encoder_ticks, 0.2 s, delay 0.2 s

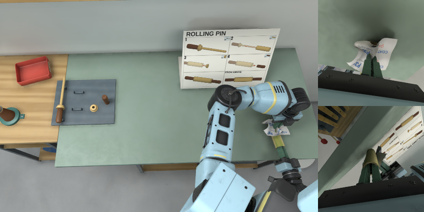R joints 14 0 -36 97 23 -19 10, 445 88 42, 71 68 -19, -50 68 54, 7. L joints 87 29 -89 77 89 -79 -89, 509 146 59, -14 -14 -98, 69 -73 1, 3. Torso joints 490. Base. Camera -76 362 1097, 29 23 -93, 63 -78 0
2207,2053,1633,3148,2309,1833,2167,7,3042,2376,1034,2929,3057,1151,1032,3,490,0,0,2048

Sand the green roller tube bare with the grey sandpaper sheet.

2204,2052,1638,3147,2331,1840,2182,22,3046,2377,1019,2995,3047,1159,1101,6,490,0,0,2048
